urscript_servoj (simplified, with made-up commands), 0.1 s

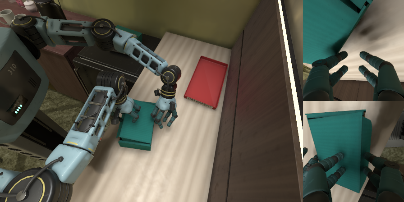R joints 91 13 -90 94 82 -89 -95, 456 25 962, 15 -1 -99, -99 7 -15, 40, tips 19 -27 131, 19 29 131, -19 29 131, -19 -26 130. L joints 91 12 -107 45 -48 66 53, 609 25 927, -3 -50 -87, 85 44 -28, 25, tips 19 21 131, 19 -20 131, -19 -20 131, -19 20 131. Torso joints 690. Base. Camera 549 -254 1534, 0 54 -84, 100 7 4
right: servoj([1.5828, 0.2223, -1.5736, 1.6321, 1.4347, -1.5528, -1.6596])
right: rq_move(164)
right: set_thumb([0.019, -0.027, 0.131])
right: set_index([0.019, 0.029, 0.131])
right: set_middle([-0.019, 0.029, 0.131])
right: set_ring([-0.019, -0.026, 0.130])
left: servoj([1.5859, 0.2071, -1.8752, 0.7777, -0.8381, 1.1597, 0.9283])
left: rq_move(198)
left: set_thumb([0.019, 0.021, 0.131])
left: set_index([0.019, -0.020, 0.131])
left: set_middle([-0.019, -0.020, 0.131])
left: set_ring([-0.019, 0.020, 0.131])
set_torso([0.690])
set_base([0.000, 0.000, 0.0000])

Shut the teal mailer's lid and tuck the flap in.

right: servoj([1.5316, 0.1887, -1.5379, 1.4749, 1.5646, -1.5953, -1.7846])
right: rq_move(165)
right: set_index([0.019, 0.027, 0.130])
right: set_middle([-0.019, 0.027, 0.130])
right: set_ring([-0.019, -0.026, 0.131])
left: servoj([1.5864, 0.2100, -1.8758, 0.7849, -0.8386, 1.1567, 0.9315])
left: rq_move(194)
left: set_thumb([0.019, 0.021, 0.132])
left: set_index([0.019, -0.022, 0.131])
left: set_middle([-0.019, -0.021, 0.131])
left: set_ring([-0.019, 0.021, 0.131])
